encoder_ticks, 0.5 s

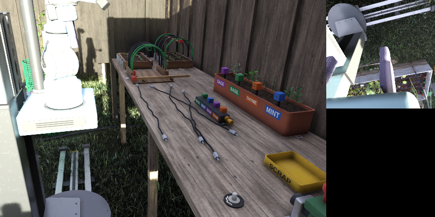R joints 56 4 -29 107 -11 76 70, 134 -392 353, 13 -7 -99, 0 -100 7, 72. Torso joints 530. Base. Camera 159 -1092 448, 27 89 -37, 96 -28 3
2684,2096,1723,3269,1919,2914,2846,72,530,0,0,2048

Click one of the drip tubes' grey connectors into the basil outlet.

2622,2103,1780,3341,1947,2756,2782,29,530,0,1,2048
